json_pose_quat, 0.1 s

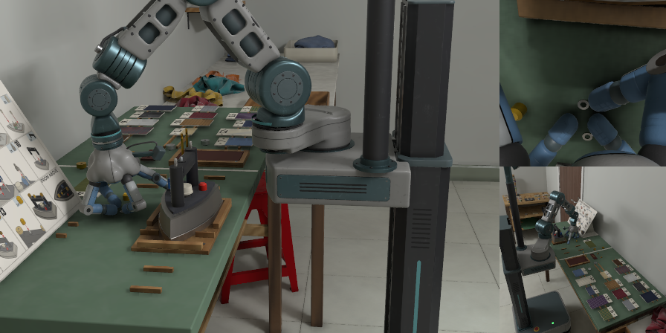R 446 275 -12, -8 -10 -99, 65 75 -13, 128, tips 0 -126 136, 21 0 125, 0 21 125, -20 0 125. Base. Camera -12 1470 493, 15 -94 -31, -99 -15 -2
{"arm": {"position": [0.446, 0.275, -0.012], "rotation": [0.020, -0.347, -0.936, 0.060], "gripper": 0.128, "thumb": [0.000, -0.126, 0.136], "index": [0.021, 0.000, 0.125], "middle": [0.000, 0.021, 0.125], "ring": [-0.020, 0.000, 0.125]}, "base": [0.000, 0.000, 0.000]}

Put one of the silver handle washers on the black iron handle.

{"arm": {"position": [0.446, 0.275, -0.013], "rotation": [0.020, -0.347, -0.936, 0.059], "index": [0.020, 0.000, 0.125], "ring": [-0.021, 0.000, 0.126]}}
